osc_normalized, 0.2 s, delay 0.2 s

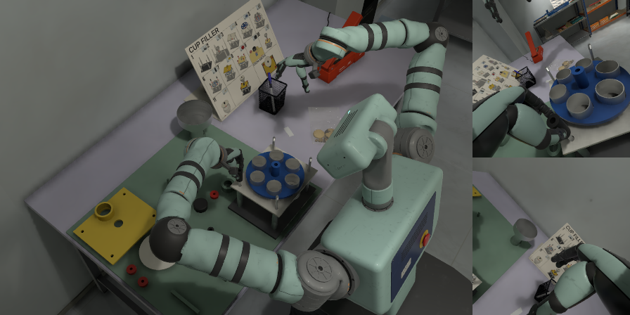R 475 -239 1096, 0 0 -100, 100 0 0, 81, tips 13 -10 103, 18 89 104, 3 90 105. L 471 18 937, -26 -5 -97, -25 97 1, 6, tips 13 -26 104, 13 -53 105, 6 -37 53. Base. Camera -29 643 1993, 40 -49 -78, -78 -62 -1

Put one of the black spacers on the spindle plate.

[0.000, 0.000, 0.000, 0.000, 0.000, 0.000, -1.00, 0.000, 0.000, 0.000, 0.000, 0.000, 0.000, 0.000, 0.000, 0.000, 0.004, 0.003, -0.029, 0.000, 0.000, 0.000, 1.00, 0.000, 0.000, 0.000, 0.000, 0.000, 0.000, 0.000, 0.000, 0.000, 0.000, 0.000, 0.000]
